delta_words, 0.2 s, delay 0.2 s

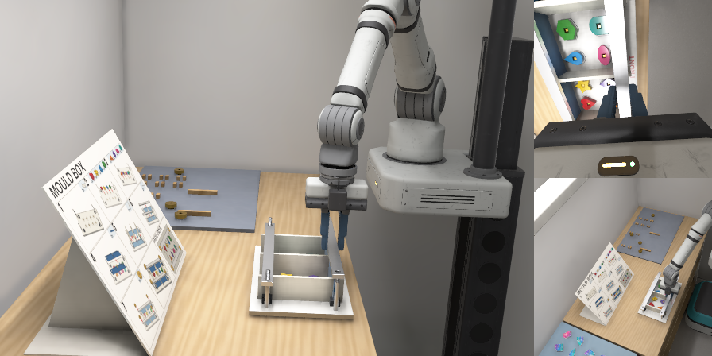R 140 447 1181, 0 100 0, 100 0 -2, 19. Base. Camera 537, 1 27 96, 100 -4 0

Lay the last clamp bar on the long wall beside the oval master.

R down 15 away 1 close 19 B500500500
